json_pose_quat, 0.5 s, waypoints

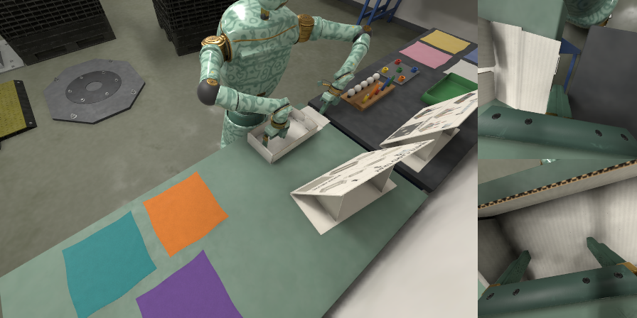R 497 -124 15, 0 0 -100, -18 98 0, 110. L 431 216 -2, 7 -33 -94, -18 92 -34, 0. Base. Camera 1005 -571 818, -51 26 -82, 45 89 0
{"right": {"position": [0.497, -0.124, 0.015], "rotation": [0.000, 0.091, -0.996, 0.000], "gripper": 0.110}, "left": {"position": [0.431, 0.216, -0.002], "rotation": [0.019, -0.096, 0.981, -0.170], "gripper": 0.000}, "base": [0.000, 0.000, 0.000]}

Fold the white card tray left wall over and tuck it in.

{"right": {"position": [0.497, -0.124, 0.006], "rotation": [0.003, 0.092, -0.996, -0.001]}, "left": {"position": [0.434, 0.209, 0.018], "rotation": [0.018, -0.096, 0.981, -0.170]}}
